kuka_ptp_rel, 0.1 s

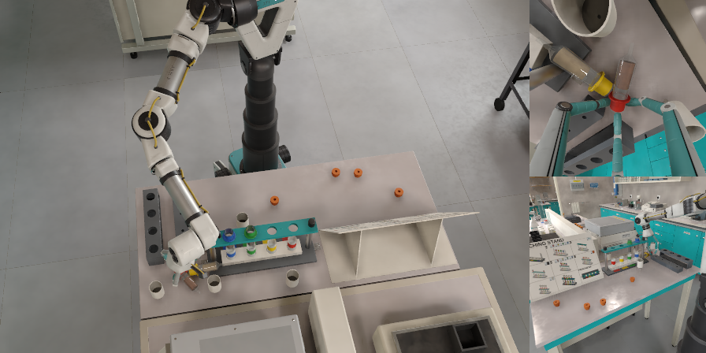R joints 62 50 -77 58 76 -91 99, 534 -556 25, -29 -10 -95, 1 -100 10, 27, tips 0 -21 199, 18 12 199, -14 8 199. Torso joints 490. Base. Camera 1296 -630 1624, -50 25 -83, 44 90 1

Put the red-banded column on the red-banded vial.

PTP_REL {A1 0.47, A2 0.98, A3 0.55, A4 1.61, A5 0.18, A6 -0.76, A7 0.42}
GRIP(12.1)
